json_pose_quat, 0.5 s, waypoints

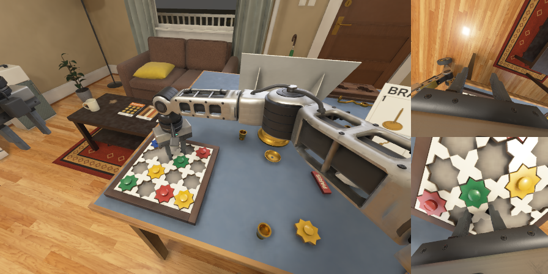R 510 18 23, 0 0 -100, -31 95 0, 40. L 507 377 161, 0 0 -100, 94 -33 0, 50. Base. Camera 122 -15 443, 73 -13 -67, -18 -98 0
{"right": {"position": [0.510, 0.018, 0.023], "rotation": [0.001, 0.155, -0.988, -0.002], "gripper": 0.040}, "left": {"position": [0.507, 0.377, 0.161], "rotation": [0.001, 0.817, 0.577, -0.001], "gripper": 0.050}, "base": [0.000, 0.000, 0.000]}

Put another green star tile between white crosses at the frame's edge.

{"right": {"position": [0.510, 0.018, 0.026], "rotation": [-0.003, 0.155, -0.988, 0.000], "gripper": 0.055}, "left": {"position": [0.507, 0.378, 0.161]}}
